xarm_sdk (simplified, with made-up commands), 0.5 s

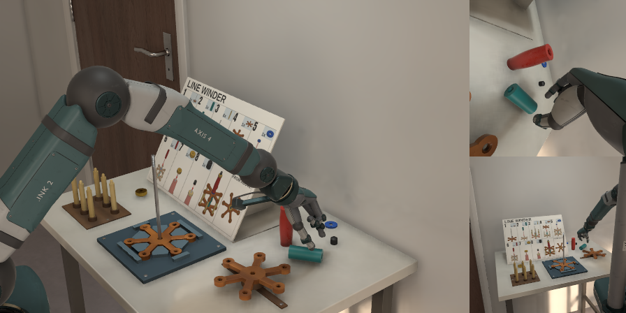R 707 134 818, 29 -32 -90, 74 67 0, 25, tips 15 19 124, 15 75 125, 6 43 74. Camera 184 -971 1538, 28 87 -40, 95 -31 -3
arm.set_servo_cartesian([706.9, 134.2, 818.3, 179.9, 25.7, 132.3])
arm.set_gripper_position(224)
arm.move_thumb(14.8, 18.8, 124.1)
arm.move_index(15.2, 74.8, 125.4)
arm.move_middle(6.1, 43.4, 74.2)

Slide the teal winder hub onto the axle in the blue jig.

arm.set_servo_cartesian([706.7, 135.0, 808.4, 179.9, 26.1, 132.8])
arm.set_gripper_position(225)
arm.move_thumb(14.6, 18.4, 124.1)
arm.move_index(15.0, 74.9, 125.1)
arm.move_middle(6.1, 43.2, 74.5)
